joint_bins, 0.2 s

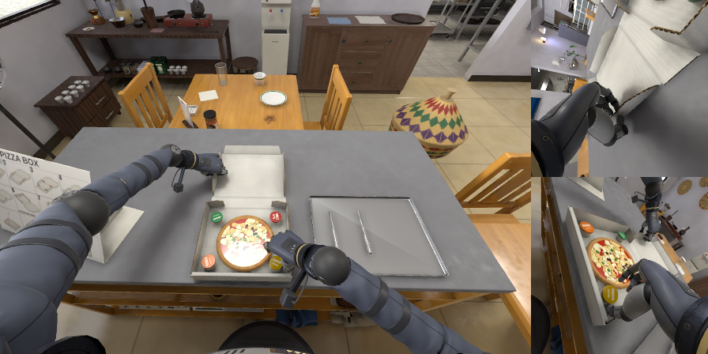R joints 4 30 -49 126 14 -63 13, 343 -22 52, 6 7 -100, 69 72 9, 35, tips 15 12 124, 15 80 125, 6 44 70, -10 42 61, -21 39 56. L joints 57 29 -73 42 116 -43 -108, 685 220 16, 43 1 -90, -9 100 -3, 1, tips 18 -34 107, 19 -56 108, 6 -43 74, -10 -41 66, -21 -39 60. Torso joints 832. Base. Camera 127 3 679, 64 2 -77, 4 -100 0

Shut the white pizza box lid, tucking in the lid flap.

134 127 132 141 134 110 132 97 128 128 128 128 128 128 128 127 130 128 129 130 128 128 129 128 128 128 128 128 128 128 0 128 127 128 128 131 128 128 128 128 128 128 128 128 128 128 128 128 128 128
